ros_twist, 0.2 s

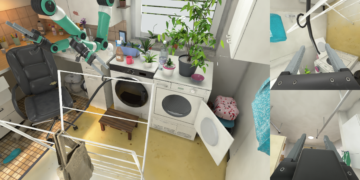R 67 -385 1575, 22 -63 75, -94 -34 0, 56. L 289 -27 1277, 72 33 -60, -54 -28 -80, 64. Base. Camera 1115 -439 1809, -62 50 -61, 63 78 0

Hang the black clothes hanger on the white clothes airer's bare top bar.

right_twist: {linear: {x: 0.000, y: 0.000, z: 0.000}, angular: {x: 0.00, y: 0.00, z: 0.00}}
right_gripper: {position: 0.056}
left_twist: {linear: {x: -0.085, y: 0.104, z: 0.009}, angular: {x: 0.00, y: -0.02, z: -0.58}}
left_gripper: {position: 0.066}
cmd_vel: {linear: {x: 0.000, y: 0.000}, angular: {z: 0.00}}
